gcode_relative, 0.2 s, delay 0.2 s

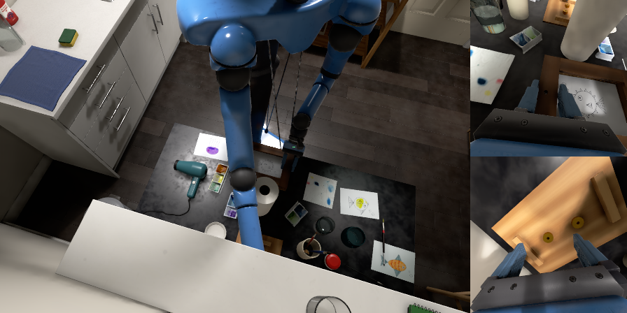R 653 -381 62, 0 0 -100, -40 91 -1, 94. L 305 -28 61, 59 -49 -64, -64 -77 0, 39. Base. Camera 624 -462 1244, -36 18 -91, 41 91 2

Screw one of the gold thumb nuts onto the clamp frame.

T2 G91 G1 X0.0 Y0.1 Z-1.0 A0.0 B0.0 C0.0 S0.0
